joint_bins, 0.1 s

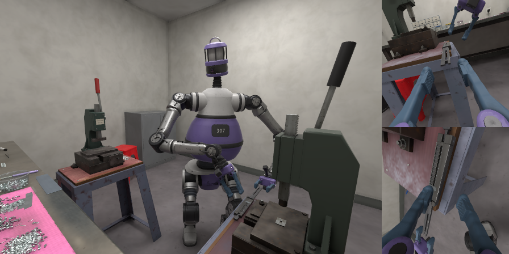R joints 41 25 -66 95 36 -58 -72, 515 -27 696, 41 41 -82, -58 -57 -58, 44. L joints 9 45 -67 83 -142 -48 -2, 401 171 648, 70 -71 10, -71 -70 2, 45. Torso joints 159. Camera 1209 -320 1107, -98 12 -16, 12 99 1

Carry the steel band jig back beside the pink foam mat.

134 120 126 118 133 118 126 113 128 140 132 147 137 149 125 115 128
